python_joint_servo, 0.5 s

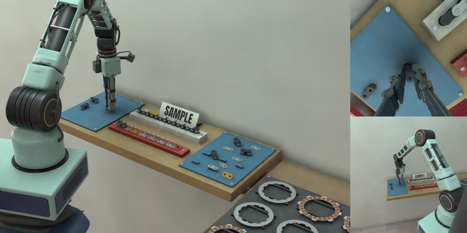R joints 6 44 12 88 -11 49 58, 587 19 922, 0 0 -100, -75 -66 0, 17. Torso joints 398. Base. Camera -1154 -693 1846, 85 23 -47, 26 -97 0
arm.servo_j([0.111, 0.774, 0.212, 1.534, -0.195, 0.859, 1.021])
arm.gripper.move(0.017)
torso.move(0.398)
base.move(0.000, 0.000, 0.000)

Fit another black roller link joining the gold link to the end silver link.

arm.servo_j([0.151, 0.566, 0.086, 1.789, -0.063, 0.790, 1.381])
arm.gripper.move(0.011)
